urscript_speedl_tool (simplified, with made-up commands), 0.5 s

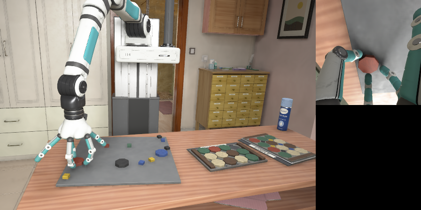R -262 388 712, 0 100 1, 58 0 -81, 54, tips 0 -35 147, 112 -36 129, 21 28 147, -21 28 147, -112 -37 129. Base. Camera 412, 1 26 97, 100 -4 0

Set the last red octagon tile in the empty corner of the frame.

speedl(in_tool([0.000, 0.000, 0.001, 0.00, 0.00, 0.00]), a=5)
rq_move(189)
set_thumb([0.000, 0.015, 0.000])
set_index([0.000, 0.000, 0.000])
set_middle([-0.007, -0.009, -0.001])
set_ring([0.007, -0.009, 0.000])
set_little([0.000, 0.000, 0.000])
set_base([0.000, 0.000, 0.000])
